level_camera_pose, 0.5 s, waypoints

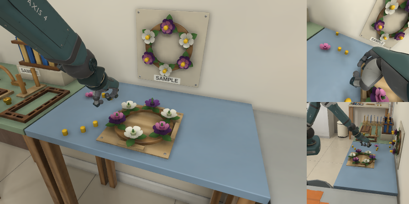R -163 356 568, -22 96 16, 59 0 81, 9, tips 18 30 106, 18 64 108, 6 44 74. Base. Camera 407, 1 52 85, 100 -2 0
R459589392478596516559500581009t500500500i500500500m500500500 B500500500

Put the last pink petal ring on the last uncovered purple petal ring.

R437595423500600500507500600009i499500500m500500501
